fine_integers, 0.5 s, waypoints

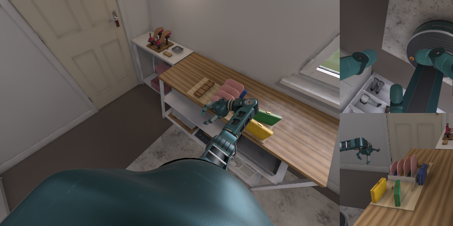R 552 14 909, -26 43 -87, -52 -82 -25, 55, tips 0 -36 152, 31 18 153, -31 18 153. Base. Camera 94 32 1555, 50 26 -83, 45 -89 0
55242,1418,90855,-26392,6888,5242,5528,0,-3619,15228,3107,1794,15254,-3095,1787,15263,0,0,0

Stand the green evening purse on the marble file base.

55283,1468,94016,-26411,6882,5232,5556,0,-3625,15226,3121,1787,15248,-3019,1771,15243,-4,0,-3
